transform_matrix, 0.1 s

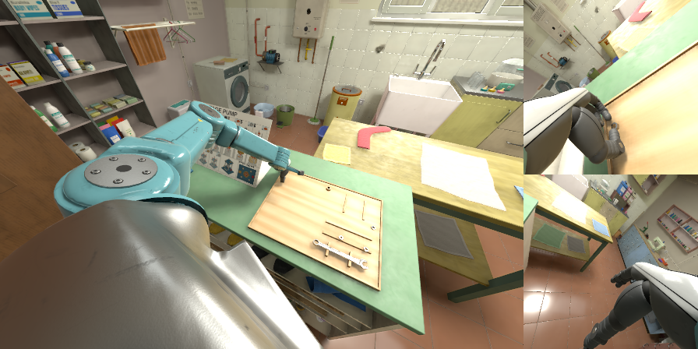R 371 -450 1142, 0 0 -100, 97 -24 0, 96, tips 15 -12 123, 21 106 124, 4 106 125. L 519 461 872, 0 0 -100, -79 -61 0, 10, tips 18 -29 106, 18 -65 108, 6 -43 74. Base. Head 53 45. Camera 89 65 1459, 43 57 -70, 80 -60 0
right matrix: 0.245 0.970 -0.004 0.371 0.970 -0.245 -0.002 -0.450 -0.003 -0.004 -1.000 1.142; gripper: 0.096; thumb: 0.015 -0.012 0.123; index: 0.021 0.106 0.124; middle: 0.004 0.106 0.125
left matrix: 0.614 -0.789 -0.003 0.519 -0.789 -0.614 -0.001 0.461 -0.001 0.003 -1.000 0.872; gripper: 0.010; thumb: 0.018 -0.029 0.106; index: 0.018 -0.065 0.108; middle: 0.006 -0.043 0.074
base: 0.000 0.000 0.000
head: 0.922 0.779

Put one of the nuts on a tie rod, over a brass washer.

right matrix: 0.245 0.970 -0.004 0.371 0.970 -0.245 -0.002 -0.450 -0.003 -0.003 -1.000 1.142
left matrix: 0.614 -0.789 -0.002 0.518 -0.789 -0.614 -0.001 0.461 0.000 0.002 -1.000 0.868; thumb: 0.018 -0.030 0.106
